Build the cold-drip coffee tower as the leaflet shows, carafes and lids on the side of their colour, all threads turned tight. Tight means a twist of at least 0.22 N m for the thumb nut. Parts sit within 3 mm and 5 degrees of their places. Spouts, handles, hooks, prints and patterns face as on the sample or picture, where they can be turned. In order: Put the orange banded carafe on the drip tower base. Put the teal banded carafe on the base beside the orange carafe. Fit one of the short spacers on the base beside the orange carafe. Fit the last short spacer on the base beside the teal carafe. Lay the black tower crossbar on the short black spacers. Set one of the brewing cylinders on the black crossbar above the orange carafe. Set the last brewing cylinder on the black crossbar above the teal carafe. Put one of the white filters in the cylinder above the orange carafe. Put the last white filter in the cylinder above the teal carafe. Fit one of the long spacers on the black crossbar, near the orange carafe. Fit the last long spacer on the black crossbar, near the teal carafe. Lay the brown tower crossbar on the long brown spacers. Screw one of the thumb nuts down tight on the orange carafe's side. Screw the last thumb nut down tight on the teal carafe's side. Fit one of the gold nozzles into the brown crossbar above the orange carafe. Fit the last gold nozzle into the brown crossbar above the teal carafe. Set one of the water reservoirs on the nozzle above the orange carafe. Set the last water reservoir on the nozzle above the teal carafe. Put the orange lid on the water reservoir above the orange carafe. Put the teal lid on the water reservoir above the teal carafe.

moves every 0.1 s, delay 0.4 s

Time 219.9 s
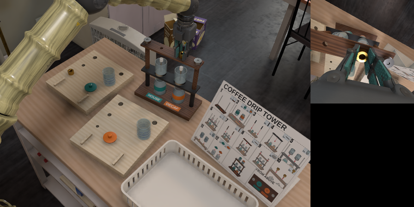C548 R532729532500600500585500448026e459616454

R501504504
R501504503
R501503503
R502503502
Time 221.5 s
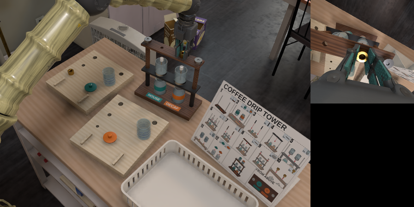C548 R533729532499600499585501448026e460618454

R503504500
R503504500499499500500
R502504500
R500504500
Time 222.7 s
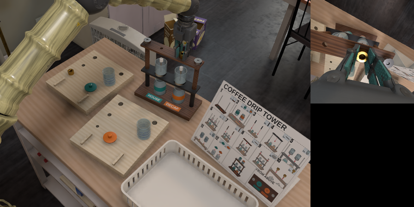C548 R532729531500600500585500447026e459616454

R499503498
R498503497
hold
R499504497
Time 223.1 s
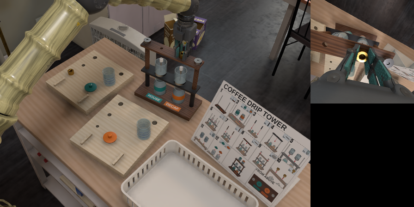C548 R532729531500600500585500447026e459616454

R498503497
R496503496
R496503496
R496504496
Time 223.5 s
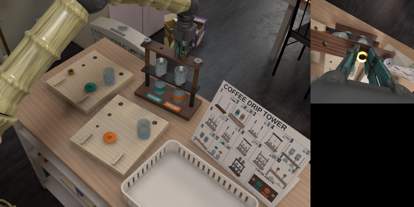C548 R532729531500600500585500447026e459615454

R496504497
R496504498
R495504499
R495504500
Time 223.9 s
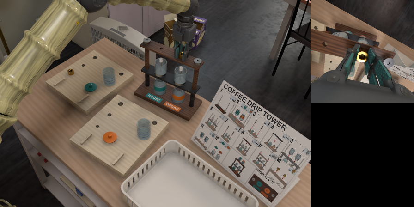C548 R532729530500600501585500447026e459614453

R494504500
hold
R494503500
R495503501
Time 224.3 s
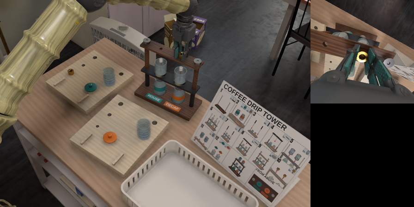C548 R531729530501600501585500447026e458614453

R497504501
R498503501
R499503500
R496503499
R496503499
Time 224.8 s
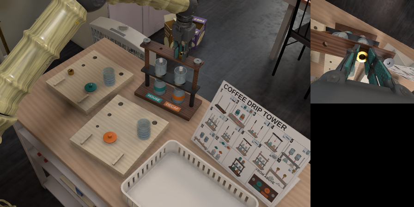C548 R531729530501600500585499447026e458614453

R498503500
R499503500499501501500
hold
hold
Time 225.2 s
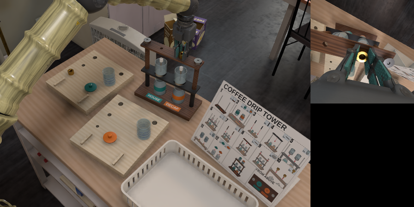C548 R532729531500600500585500447026e458615454

hold
hold
R499503500
hold
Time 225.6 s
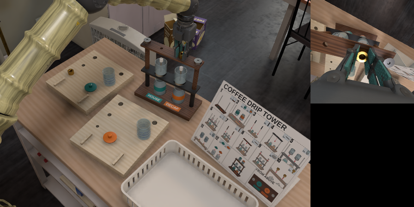C548 R532729531500600500585500447026e459616454

R500503500
hold
R500503500500499500500
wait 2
R499504501
R499504502
R499503502
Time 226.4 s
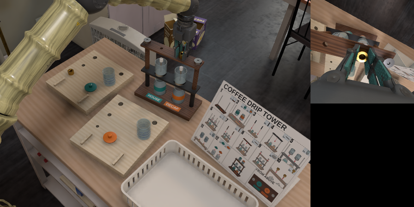C548 R532729531500600500585500447026e459616454

R498503503
R499503504
R498504504
R498503505
R498503506
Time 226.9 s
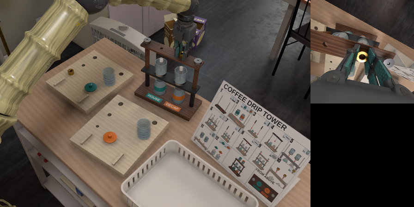C548 R532729531500600500585500447026e459616454

R499503507
hold
R498504504
R498503502
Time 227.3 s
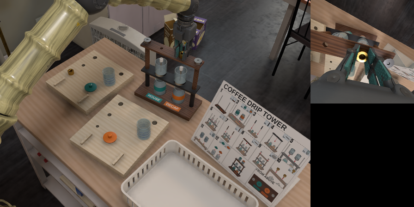C548 R532729532500600499585500447026e459617455

R498503500
R499503500
R500503500
R500503499
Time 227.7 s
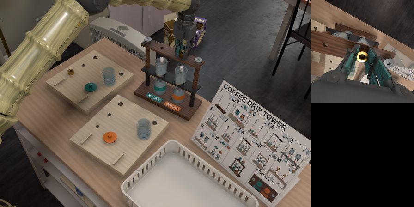C548 R533729532500600499585500447026e459618455

R500503499
R501503500500501500500
R501503501
R500503501
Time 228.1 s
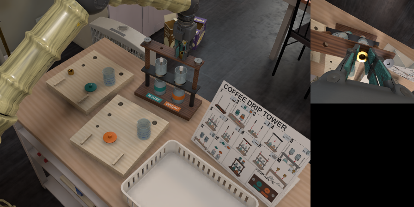C548 R532729532499600499585500447026e459617455

R499504500
hold
R500503500
R500503500499499500500
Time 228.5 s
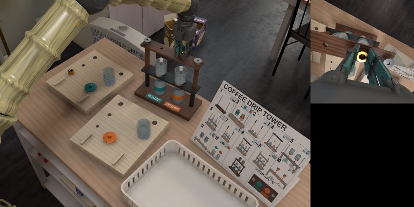C548 R532729531499600500585500447026e459616454

hold
R501504500
R502503501
hold
R502504500
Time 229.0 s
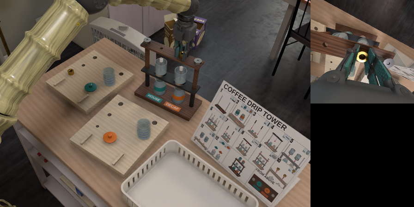C548 R532729531500600500585500447026e459616454

R503504500
R504503501
R505503501
R506504499
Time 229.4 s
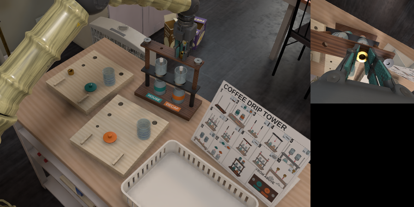C548 R532729531499600499585500447026e459617454

hold
R505504497
R503504497
R501504498
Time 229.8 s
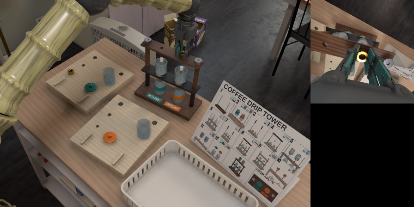C548 R533729532499600499585500447026e460617454

R500504499
R499504500
R501504500
R502504499500499500500
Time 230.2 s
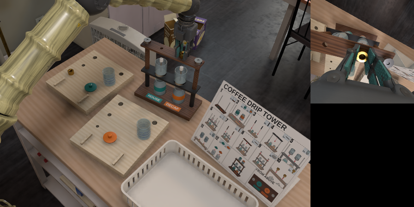C548 R533729531499600499585501447026e460617454

R501504499
hold
R500503500
hold
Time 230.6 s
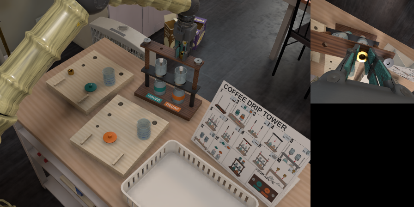C548 R532729531499600500585500447026e459616454

R499504500
R499503500499501500500
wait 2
R499504499
R500503499
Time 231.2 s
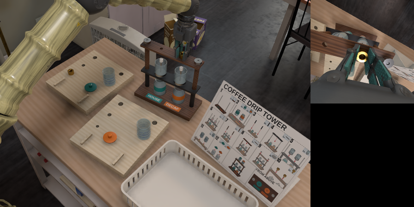C548 R532729531500600500585500448026e459616454

R500503498
R501503497
hold
R500504496
R500504496
hold
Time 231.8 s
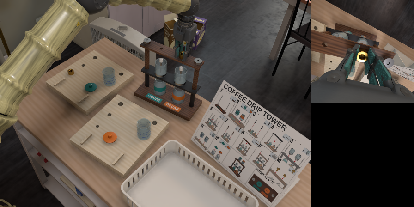C548 R532729531500600500585500447026e459616454

hold
hold
R501504496499500500518
hold
hold
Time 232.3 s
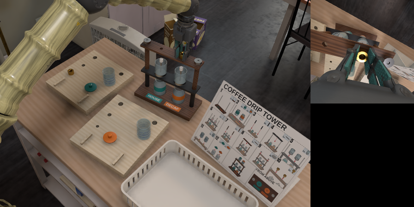C548 R532729531500600500585500447026e459616453

hold
hold
hold
hold
